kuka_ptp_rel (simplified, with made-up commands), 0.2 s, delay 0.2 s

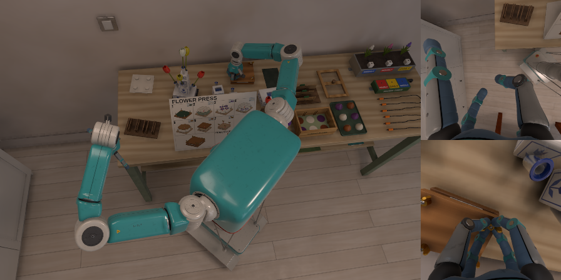R joints 53 84 -73 88 94 -67 -4, 422 -528 53, -1 0 -100, 95 32 -1, 8, tips 0 -10 123, 10 0 122, 0 12 122, -11 0 122. L joints 91 78 -47 112 -79 104 -33, 423 299 411, 33 0 -94, -1 -100 0, 24, tips 0 19 123, 94 0 110, 0 -18 123, -96 0 108. Torso joints 511. Base. Camera -118 429 1390, 26 -37 -89, -77 -64 4

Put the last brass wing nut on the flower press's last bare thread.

R: PTP_REL {A1 -0.10, A2 -0.27, A3 0.34, A4 -0.40, A5 0.18, A6 -0.55, A7 23.55}
R: GRIP(0.0)
R: SET_thumb({thumb_x 0.0, thumb_y -1.9, thumb_z 1.6})
R: SET_index({index_x 3.4, index_y 0.0, index_z 2.7})
R: SET_middle({middle_x 0.0, middle_y 4.4, middle_z 3.6})
R: SET_ring({ring_x -4.1, ring_y 0.0, ring_z 2.0})
L: PTP_REL {A1 0.08, A2 -0.08, A3 -0.02, A4 -0.11, A5 -0.01, A6 0.07, A7 -0.01}
L: GRIP(23.7)
